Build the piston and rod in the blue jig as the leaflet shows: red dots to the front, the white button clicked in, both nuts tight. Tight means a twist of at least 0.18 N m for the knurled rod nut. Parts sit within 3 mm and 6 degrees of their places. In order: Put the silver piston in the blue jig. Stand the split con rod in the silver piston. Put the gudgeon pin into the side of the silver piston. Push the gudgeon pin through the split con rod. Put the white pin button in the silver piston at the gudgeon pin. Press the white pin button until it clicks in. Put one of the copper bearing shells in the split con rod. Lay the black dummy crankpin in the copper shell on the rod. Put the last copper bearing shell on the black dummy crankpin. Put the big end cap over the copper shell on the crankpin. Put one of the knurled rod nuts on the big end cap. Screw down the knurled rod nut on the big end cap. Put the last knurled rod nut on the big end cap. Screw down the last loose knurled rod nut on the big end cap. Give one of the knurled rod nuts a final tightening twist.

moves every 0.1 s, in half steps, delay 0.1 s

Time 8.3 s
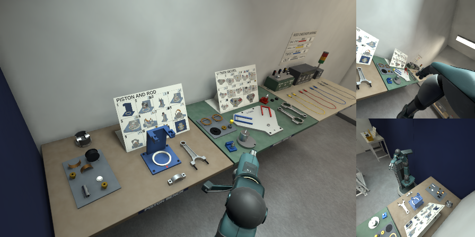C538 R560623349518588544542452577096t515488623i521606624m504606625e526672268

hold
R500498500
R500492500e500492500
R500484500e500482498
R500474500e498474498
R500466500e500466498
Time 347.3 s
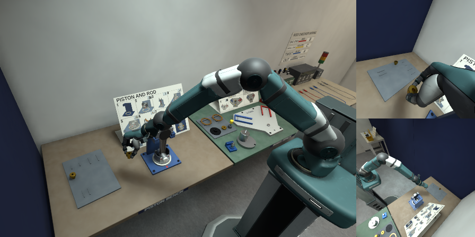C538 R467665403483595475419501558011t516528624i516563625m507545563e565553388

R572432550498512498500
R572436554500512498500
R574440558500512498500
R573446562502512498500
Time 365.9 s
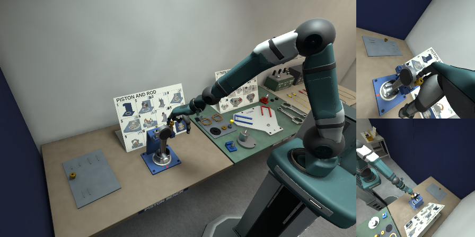C538 R515650429500600501411500546060t515497624i515600625m506543574e594531392

Ri496497500
Ri496496501
R505500508498504500500i497495501
R507500515
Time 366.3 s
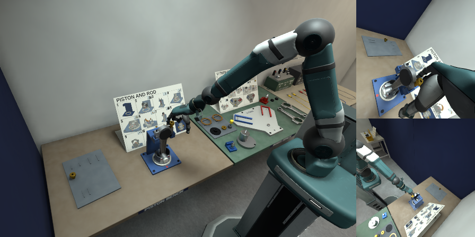C538 R515650429500600501411500546060t515497624i514600625m506543574e594532392

R508500521500506500500i497495500
R514500525500506500500i497494500
R520500524500506500500
R527500518500506500500i497492501
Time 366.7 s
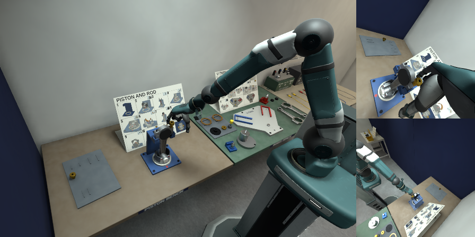C538 R515650432500600500412500548060t515497624i513600624m506543574e594532393

R526500506500506500500
R522500498i501493502
R521500492i502494502
R515500485500498500500i502496501
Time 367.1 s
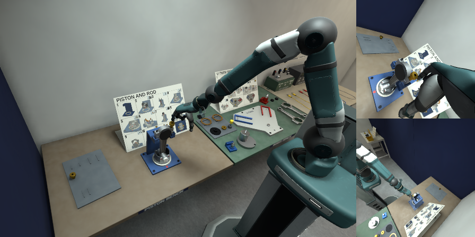C538 R520650433500600500414500551057t515497624i511594625m506543574e596530392

R507500483i503499501
R503500486i503501500
Ri503503500
Ri504503500
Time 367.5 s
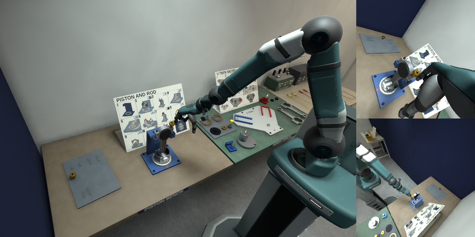C538 R522650431499600500414499550057t515497624i512593626m506543574e597530391

Ri504503500
Ri504503500
hold
R493500489500496500500i504504499
R487500483500494500500i504504499
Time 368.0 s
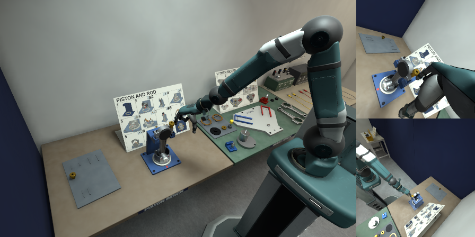C538 R522650431500600500413500550057t515497624i514594626m506543574e597530391

R482500480500494500500
R476500480500492500500i506505500
R476502480i508506500
hold
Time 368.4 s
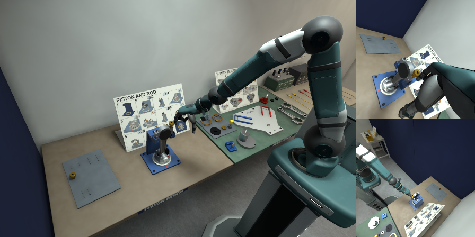C538 R521650430499600500413499549056t515497624i512592626m506543574e597530391

Ri509509499
Ri510511499
Rt500503500i508504500
R487502483500494498500t500512500i504493500
R495502490500498498500i504492500
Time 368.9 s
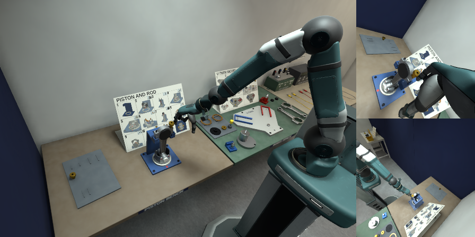C538 R521650430499600500413499549054t515499625i512591626m506543574e597530391

R508498497500500498500t500511500i503490500
R522492504500502498500t500510500i502489500
R518476505t500510500i500490500
R504464504500500500500t500509500i500495500
